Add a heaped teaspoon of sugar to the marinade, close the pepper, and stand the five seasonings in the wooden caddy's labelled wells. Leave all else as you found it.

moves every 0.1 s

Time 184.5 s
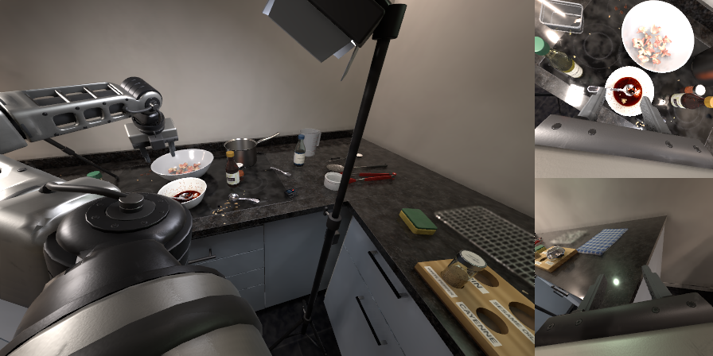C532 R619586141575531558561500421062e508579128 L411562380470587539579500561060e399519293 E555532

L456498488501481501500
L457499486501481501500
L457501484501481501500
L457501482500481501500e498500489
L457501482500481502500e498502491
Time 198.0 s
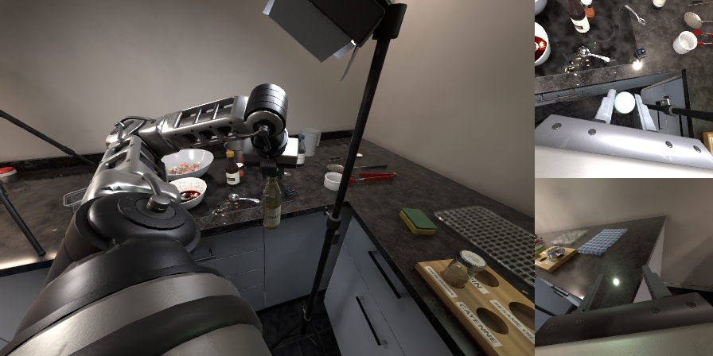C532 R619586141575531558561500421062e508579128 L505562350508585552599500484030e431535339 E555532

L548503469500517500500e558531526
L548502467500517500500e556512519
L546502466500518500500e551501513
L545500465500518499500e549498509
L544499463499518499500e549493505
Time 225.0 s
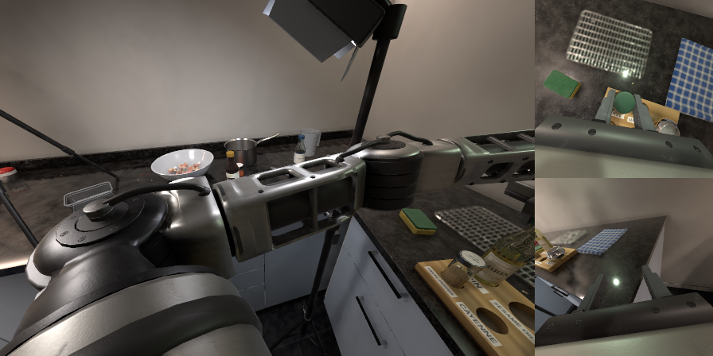C532 R619586141575531558561500421062e509579128 L638570313552585513522501402030e538532304 E555532

hold
L500502499
L501503500
hold
hold
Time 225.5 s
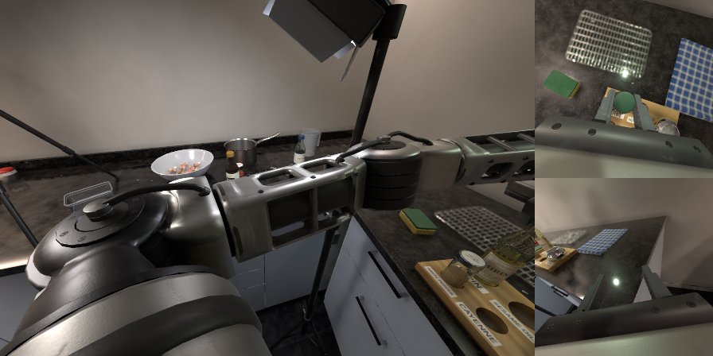C532 R619586141575531558561500421062e509579128 L638570313552585512522501402030e538532304 E555532

L500502498
L499502497
L499503497
L499503497
L498503496
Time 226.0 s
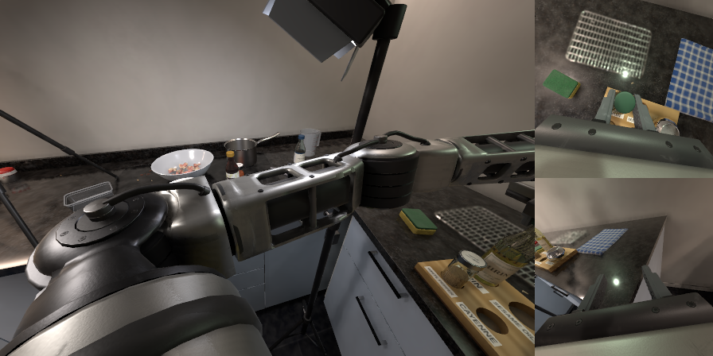C532 R619586141575531558561500421062e509579128 L637570312552584513522501402030e537532305 E555532

hold
hold
L499503498
hold
hold
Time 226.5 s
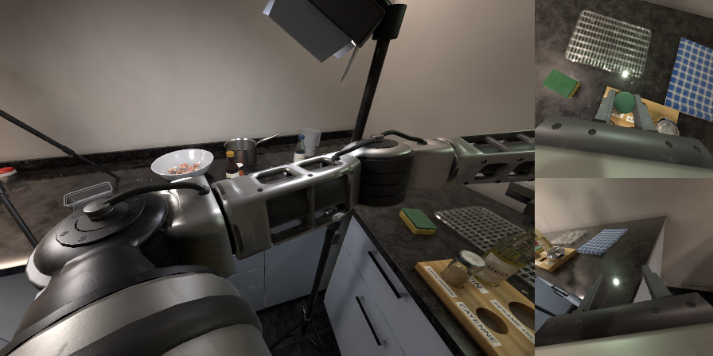C532 R619586141575531558561500421062e508579128 L637570312552584513522501402030e537532306 E555532

hold
hold
hold
hold
hold
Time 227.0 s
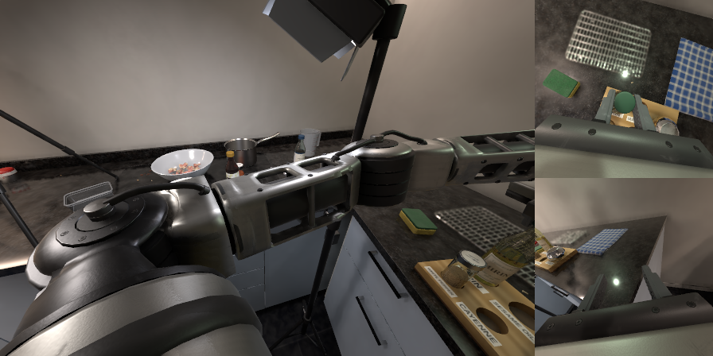C532 R619586141575531558561500421062e508579128 L637570312552584513522501402030e537532306 E555532

hold
hold
hold
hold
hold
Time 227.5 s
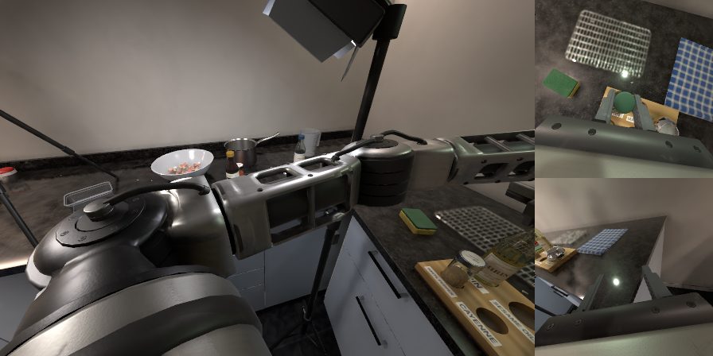C532 R619586141575531558561500421062e508579128 L637570312552584513522501402030e537532306 E555532

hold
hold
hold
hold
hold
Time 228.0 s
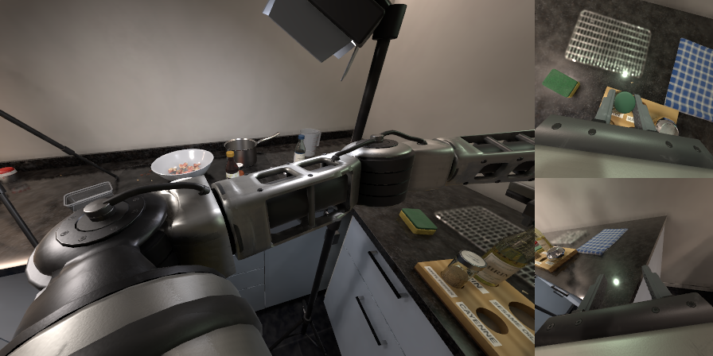C532 R619586141575531558561500421062e508579128 L637570312552584513522501402030e537532306 E555532

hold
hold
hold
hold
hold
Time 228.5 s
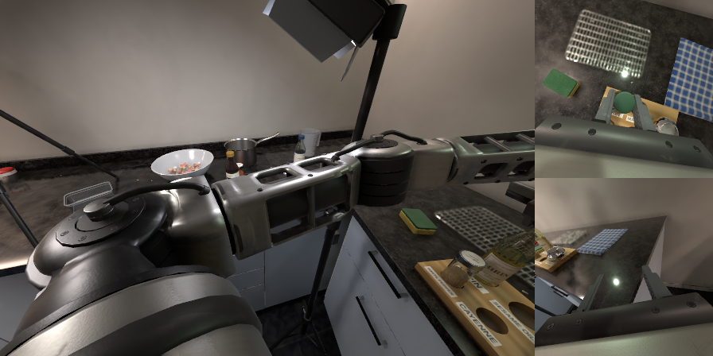C532 R619586141575531558561500421062e508579128 L637570312552584512522501402030e537532306 E555532

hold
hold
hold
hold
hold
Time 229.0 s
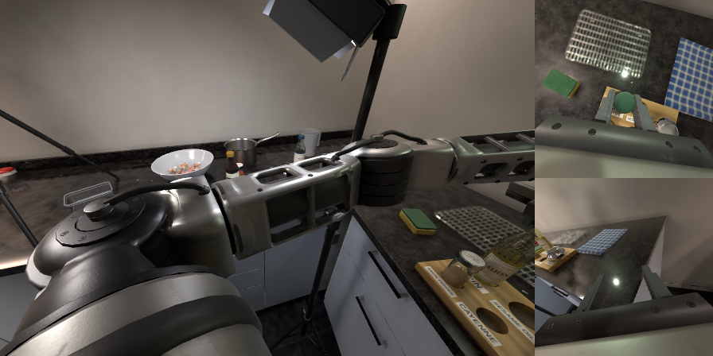C532 R619586141575531558561500421062e508579128 L637570312552584512522501402030e537532306 E555532

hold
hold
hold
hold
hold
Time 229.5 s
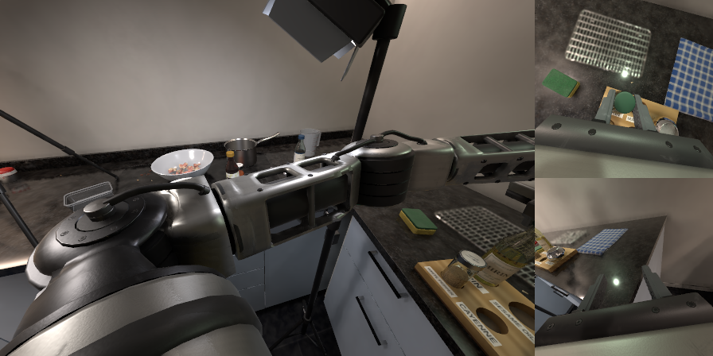C532 R619586141575531558561500421062e508579128 L637570312552584512522501402030e537532306 E555532

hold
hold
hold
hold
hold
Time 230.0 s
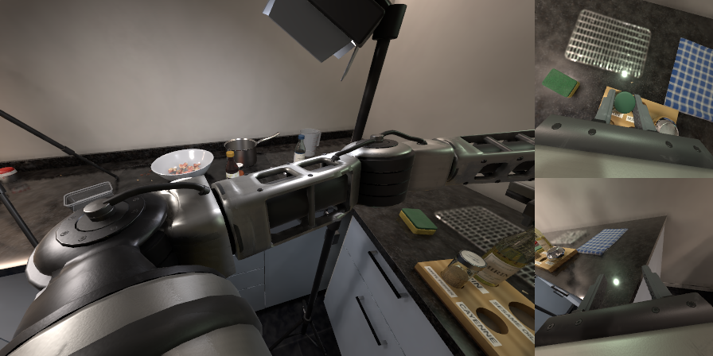C532 R619586141575531558561500421062e508579128 L637570312552584512522501402030e537532306 E555532

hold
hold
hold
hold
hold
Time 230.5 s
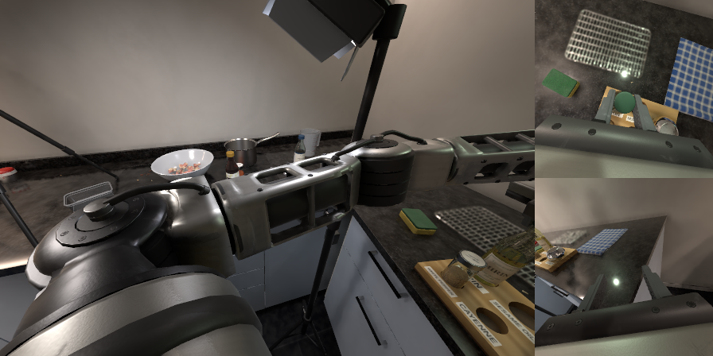C532 R619586141575531558561500421062e508579128 L637570312552584512522501402030e537532306 E555532

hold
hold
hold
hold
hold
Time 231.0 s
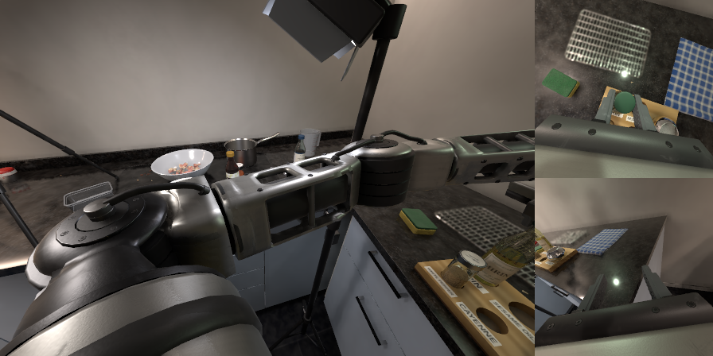C532 R619586141575531558561500421062e508579128 L637570312552585512522501402030e537532306 E555532

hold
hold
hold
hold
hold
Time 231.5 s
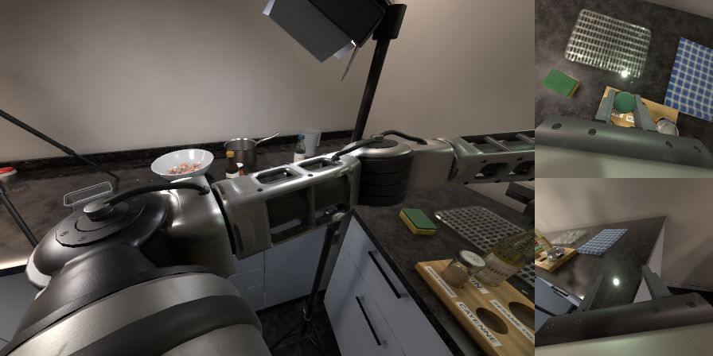C532 R619586141575531558561500421062e508579128 L637570312552585512522500402030e537532306 E555532

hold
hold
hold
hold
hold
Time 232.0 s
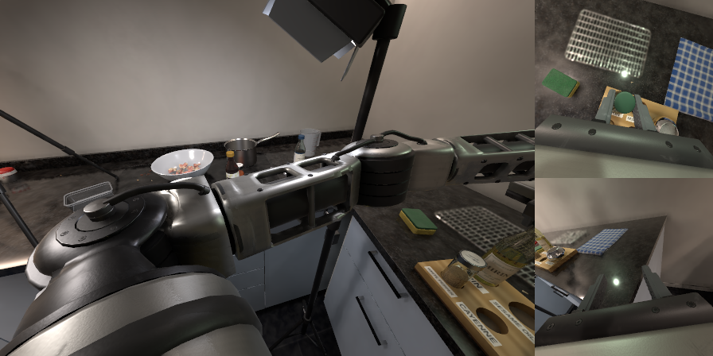C532 R619586141575531558561500421062e508579128 L637570312552585512522500402030e537532306 E555532

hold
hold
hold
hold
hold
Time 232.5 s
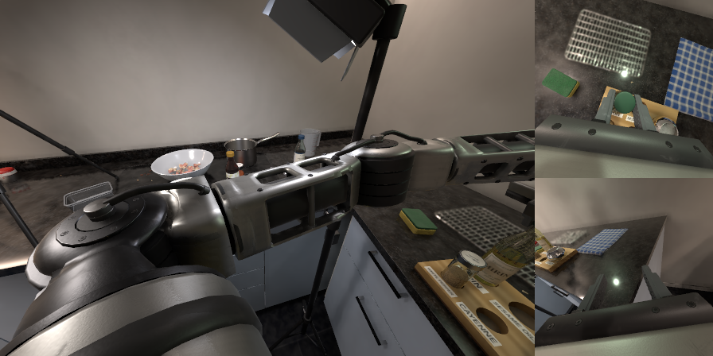C532 R619586141575531558561500421062e508579128 L637570312552585512522500402030e537532306 E555532

L499501500499501501500
L498499502498501501500
L497497503
L498495503
hold
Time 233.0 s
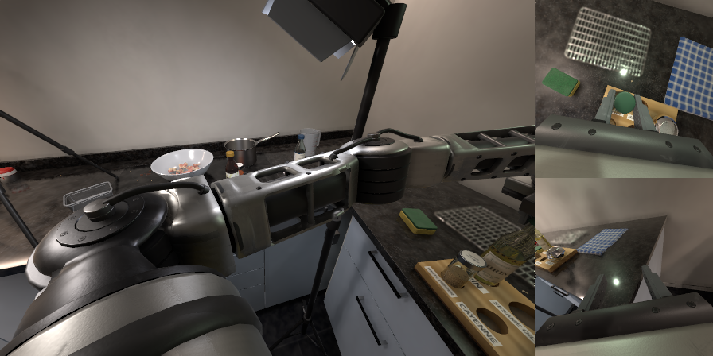C532 R619586141575531558561500421062e508579128 L636569313551585510521499402030e536532307 E555532

L499497500500500500500
hold
hold
L500498500
hold
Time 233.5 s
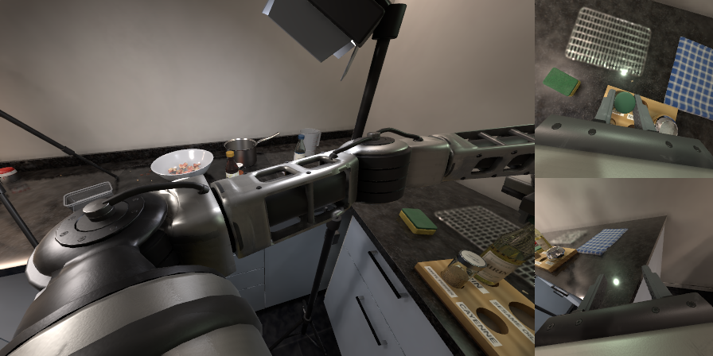C532 R619586141575531558561500421062e508579128 L636569313551585510521499402030e536532307 E555532

hold
hold
hold
hold
hold
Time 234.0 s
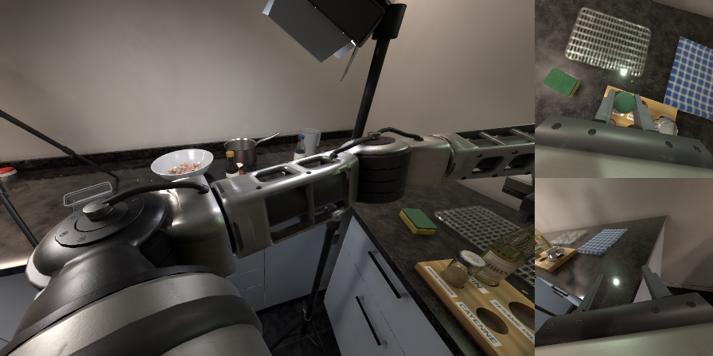C532 R619586141575531558561500421062e508579128 L636569313551585510521499402030e536532307 E555532

hold
hold
hold
hold
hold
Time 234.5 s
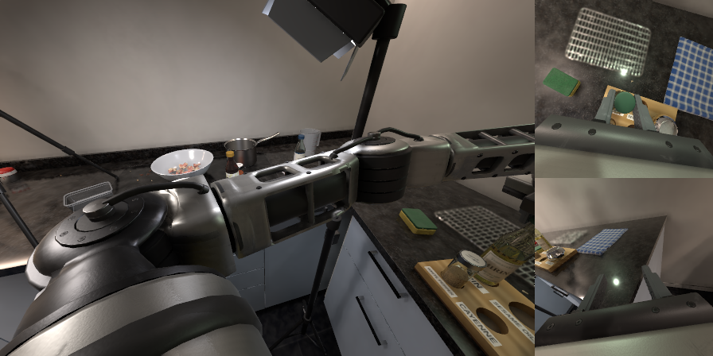C532 R619586141575531558561500421062e508579128 L636569313551585510521499402030e536532307 E555532

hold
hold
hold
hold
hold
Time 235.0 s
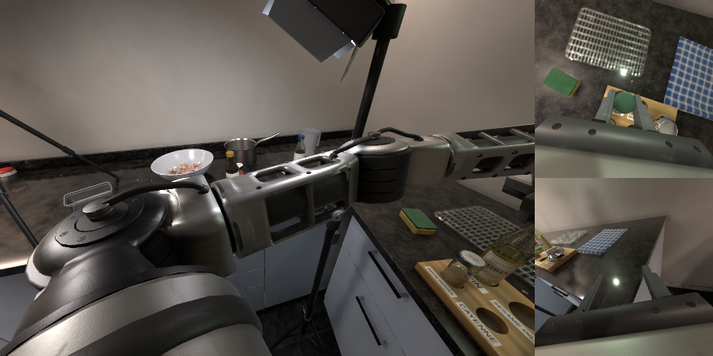C532 R619586141575531558561500421062e508579128 L636569313551585510521499402030e536532307 E555532

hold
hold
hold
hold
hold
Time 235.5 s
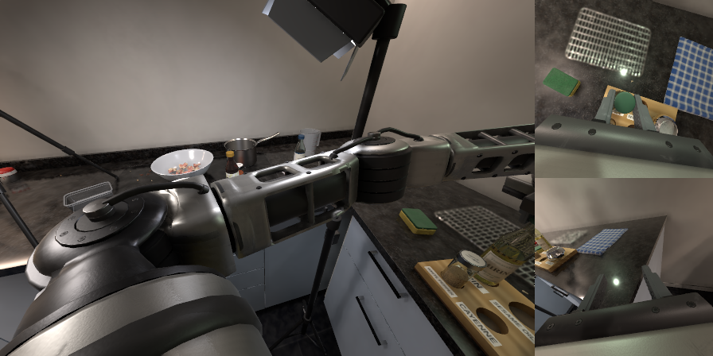C532 R619586141575531558561500421062e508579128 L636569313551585510521499402030e536532307 E555532

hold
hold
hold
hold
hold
